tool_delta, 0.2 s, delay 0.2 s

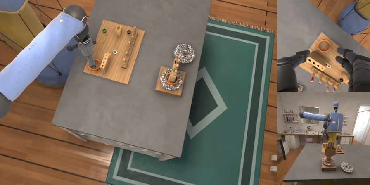R -231 1195 558, 1 100 0, -31 0 95, 83, tips 0 -55 177, 15 50 178, -15 50 178. Base. Camera 2147, 1 96 29, 100 -1 0

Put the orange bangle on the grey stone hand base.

R500500499500500500490t500506500i500497500m500497500 B500500500
